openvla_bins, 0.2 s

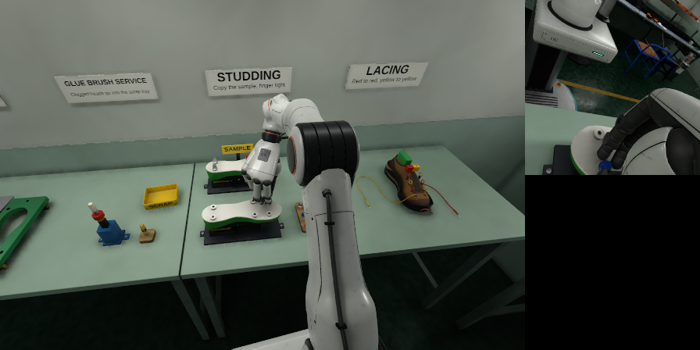R 17 74 843, 1 75 67, -40 61 -68, 11, tips 21 49 177, 34 81 178, 8 81 178, -15 61 79, -31 59 72. Base. Camera 761, 0 -75 -67

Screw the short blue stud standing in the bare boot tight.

128 128 128 128 128 128 45 128 126 128 128 131 128 128 131 128 128 126 132 128 127 133 128 128 128
